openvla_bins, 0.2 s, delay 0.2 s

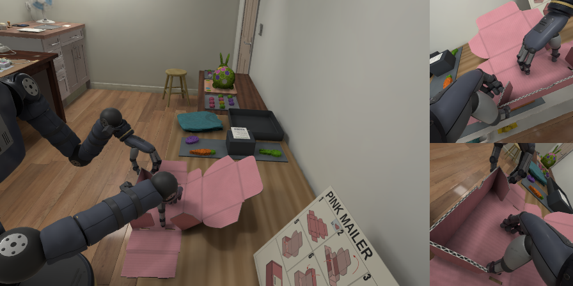R -162 222 858, -7 86 51, -3 -51 86, 81, tips 15 -1 125, 21 96 125, 4 95 125, -13 96 122, -27 96 107. L -252 103 952, 2 97 23, -100 3 -5, 32, tips 15 -26 123, 21 -71 125, 4 -75 125, -12 -73 122, -28 -76 109. Base. Camera 1428, 8 -86 -50

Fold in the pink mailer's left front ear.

128 128 128 128 128 128 237 128 128 128 128 128 128 128 129 127 128 128 128 128 128 128 125 132 124 128 128 128 0 127 127 128 128 134 127 128 134 127 128 135 128 128 134 128 128 128 128
